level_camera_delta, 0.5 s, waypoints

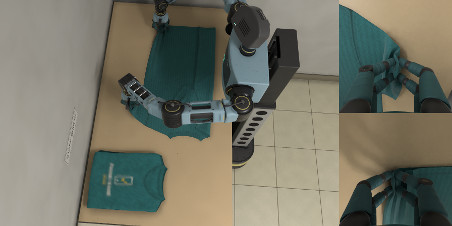R -28 1634 1219, 0 100 0, 100 0 -9, 3, tips 19 -13 129, 19 7 127, -19 8 128, -19 -12 129. L -176 1617 733, 0 100 0, -100 0 9, 0, tips 19 11 128, 19 -6 127, -19 -7 128, -19 9 128. Base. Camera 1651, 1 92 38, 100 -1 0

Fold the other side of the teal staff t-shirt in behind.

R504487500501500499497t500521489i500473483m500472482r500532480 L513461499499500500499t500482491i500526483m500528482r500473483 B500500500
